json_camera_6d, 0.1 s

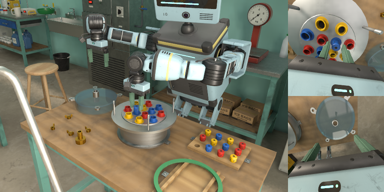R -244 -181 1349, -1 90 43, -79 -28 55, 110. L -33 45 1123, -1 90 44, -80 -28 54, 37. Base. Camera 1522, 1 -90 -43
{"right": {"position": [-0.244, -0.181, 1.349], "rotation": [-0.618, 0.331, -0.713, -0.786, -0.276, 0.553], "gripper": 0.110}, "left": {"position": [-0.033, 0.045, 1.123], "rotation": [-0.606, 0.340, -0.719, -0.795, -0.276, 0.540], "gripper": 0.037}, "base": [0.000, 0.000, 0.000]}

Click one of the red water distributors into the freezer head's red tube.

{"right": {"position": [-0.244, -0.181, 1.349], "rotation": [-0.618, 0.332, -0.713, -0.786, -0.276, 0.553], "gripper": 0.110}, "left": {"position": [-0.031, 0.024, 1.113], "rotation": [-0.606, 0.340, -0.719, -0.795, -0.276, 0.540], "gripper": 0.037}, "base": [0.000, 0.000, 0.000]}
